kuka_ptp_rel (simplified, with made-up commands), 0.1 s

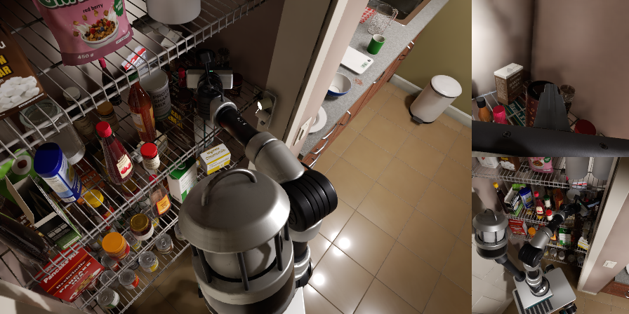R joints -18 4 16 101 -84 30 -89, 623 237 577, 96 6 -27, 6 -100 0, 0. Torso joints 291. Camera -187 204 1248, 54 -7 -84, 0 -100 8

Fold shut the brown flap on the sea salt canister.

PTP_REL {A1 -0.10, A2 -1.19, A3 0.15, A4 1.09, A5 0.67, A6 -0.08, A7 -0.52}
